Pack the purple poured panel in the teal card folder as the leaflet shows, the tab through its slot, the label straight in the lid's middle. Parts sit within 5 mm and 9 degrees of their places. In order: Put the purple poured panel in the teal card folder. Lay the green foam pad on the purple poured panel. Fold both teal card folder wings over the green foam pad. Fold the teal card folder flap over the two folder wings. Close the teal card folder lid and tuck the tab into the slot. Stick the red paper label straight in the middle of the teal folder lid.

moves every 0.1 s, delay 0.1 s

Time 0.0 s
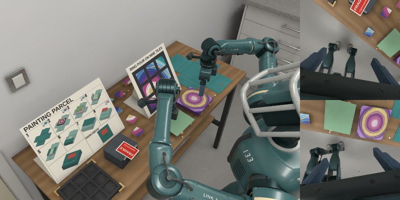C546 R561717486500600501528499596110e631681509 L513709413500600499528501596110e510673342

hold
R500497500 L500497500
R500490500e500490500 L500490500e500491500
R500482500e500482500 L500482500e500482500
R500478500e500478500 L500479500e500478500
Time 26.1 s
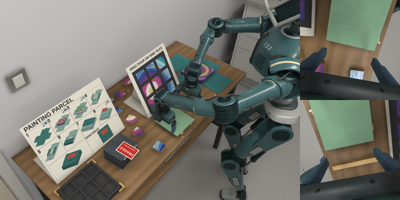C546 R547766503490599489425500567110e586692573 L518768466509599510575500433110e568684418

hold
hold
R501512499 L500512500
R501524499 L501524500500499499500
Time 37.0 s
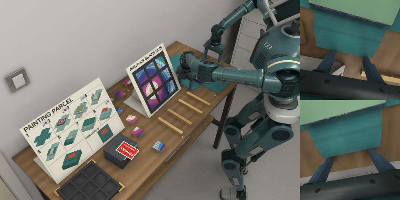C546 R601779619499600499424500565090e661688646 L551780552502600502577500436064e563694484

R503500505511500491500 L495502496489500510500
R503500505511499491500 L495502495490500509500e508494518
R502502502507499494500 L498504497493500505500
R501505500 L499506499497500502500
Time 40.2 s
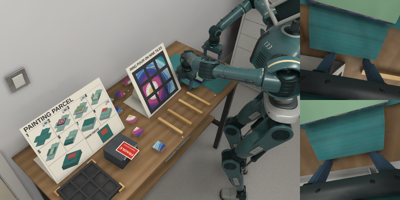C546 R601780619504600502423502564090e658688646 L550781551499600496577498436065e564694487

hold
R498499498499500501500 L502499503501500499500
hold
hold
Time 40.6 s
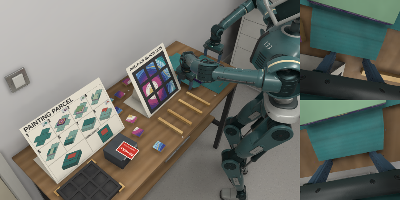C546 R601780619500600499423500564090e660688646 L550780551501600501577500436065e563694484

R496494495495500505500 L505494505506500495500
R494490493490500509500 L506490507510500492500
R494491493492500507500 L506492507508500494500
hold
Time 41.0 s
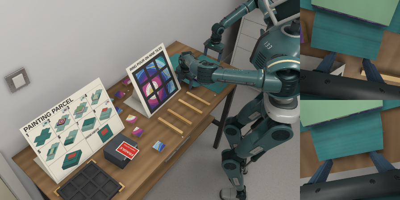C546 R600778618494600492423501564090e665687646 L551778552507599508577500436065e562694480

hold
L503500503501499499500
R496498497499500503500 L504499504502499498500
R492491492494500507500 L507491508507500494500
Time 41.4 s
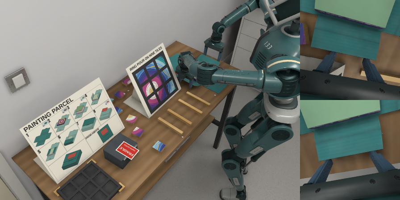C546 R599777617493599489423501564090e666687646 L551777553509599510577500436065e561695479

R488483486488501511500 L512483514512500490500
R485480482486501512500 L515481518514499489500
R484483481487500512500 L516483519514499489500
R484487481488500511500 L515487518514500489500e500511491
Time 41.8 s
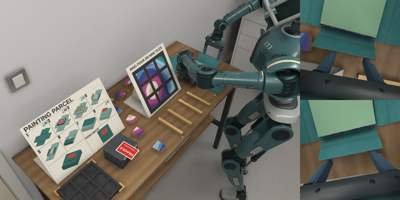C546 R596771613481595476423501564090e671687646 L555772557520595523577499436065e560696475

R485491482488501510500 L514491517512500490500e501511495
R485495483492501507500 L515495518508500494500
R485498484 L515498518
R485501483 L515501518
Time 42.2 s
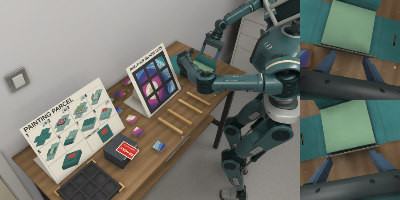C546 R589767605468587462423500564090e671687645 L562768565532587539577500436064e561701474

R486505483 L514505516
R487507484 L513506516
R488507485e478500500 L513507515
R491509489 L509509511
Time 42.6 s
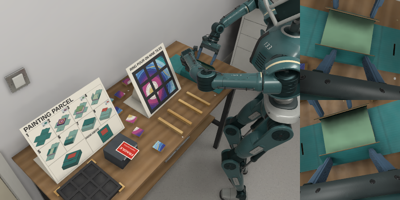C546 R583769598468587462423500564090e663688646 L568769572532587539577500436065e563702480

R495511494 L505511506
R499510498500500500500 L501510502
R500507500500501499500 L499507499500499500500
R498504500500506496500 L496503497502493502500
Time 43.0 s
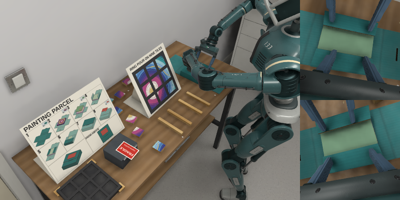C546 R581772595467586462424500565090e658689646 L570773575532586539577500436065e565705483

R496502498499512492500 L494501495504487504500e491490482
R494501497499515490500 L494500494505485504500
R494501497500516491500 L494500494504484503500
R494502498502516493500 L495501494503484501500
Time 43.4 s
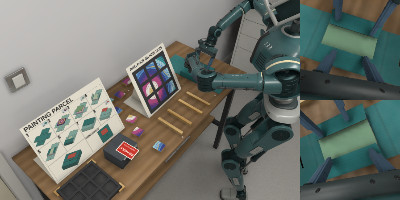C546 R579772594469589466434506575090e654689645 L569773574522585548586507449065e562702477

R494503498503515494500 L495501494501484500500
R493503499503515494500 L496502494501484499500
R493503499502516494500e481497496 L496502494501485499500
R493503499502516494500e482498496 L497502493501485499500
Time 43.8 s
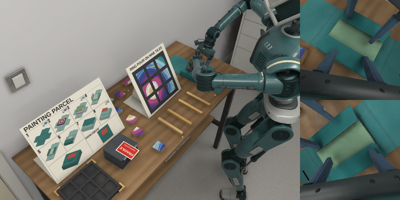C546 R576772593471593477454508588090e648689644 L567773571509583554596509472065e560697473

R493503500502516494500e483500496 L497501493501484500500e498493494
R493503500501516493500 L498502493501484500500
R493503501501515493500 L498502493501485500500
R493504502501515494500 L498502493501485499500
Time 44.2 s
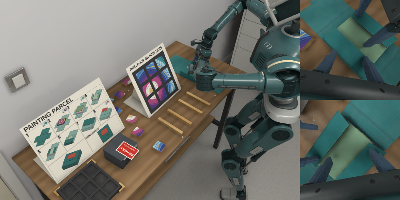C546 R573772592474596486477508597090e640688642 L566772569495582557599509495064e559696470

R492503502500516494500 L498501493501484500500
R492503502499516494500 L498502493500484500500
R493503503499516494500 L499502493501484500500e502511496
R493503504499515494500 L499502493501484500500e503512498
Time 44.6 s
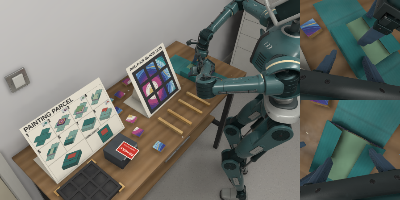C546 R569772592481598492501509600090e633688640 L566772566482580557598508519064e560703467

R493503504499515494500 L499502493501484500500
R493503504499516494500 L499501493501484500500
R493504505499516494500 L500501493500484501500
R493503505498515494500 L501502493500484501500
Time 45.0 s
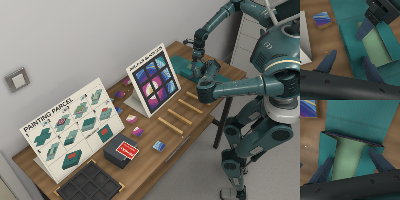C546 R566772593488599494525509596090e628689637 L566772564468579553590508542065e562709466

R494503506498515495500 L501502493501485501500
R494504506499516494500e490500495 L502502494501485500500e505510508
R494505507501516493500 L502502494500484500500
R495505507502516492500 L502502494500484501500
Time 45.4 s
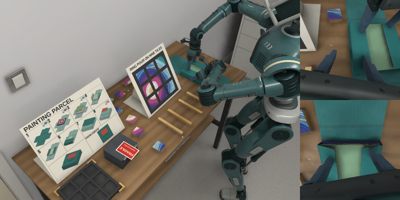C546 R563772595496600494547507588090e624689635 L567772561456577546578508562064e564714468

R496505508501515493500 L502502495500485501500
R498505506501509495500 L502501497500491500500
L501500499500497500500
hold
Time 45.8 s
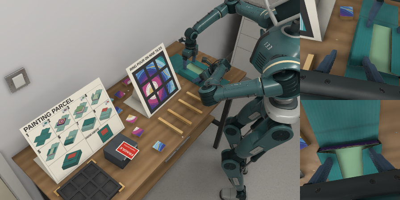C546 R561773597505600495563501577090e619690632 L568772559446576537564508577064e567718472

R501504502500501500500
hold
hold
hold
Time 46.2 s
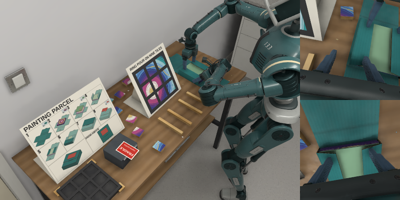C546 R561773597504600495564501577090e619690632 L568772559446576536564508577064e567718472

R505505500498501496500 L502500497
R508506497495501493500 L505501494
R510507494494500492500 L507501493
R510507494494500492500 L507500494
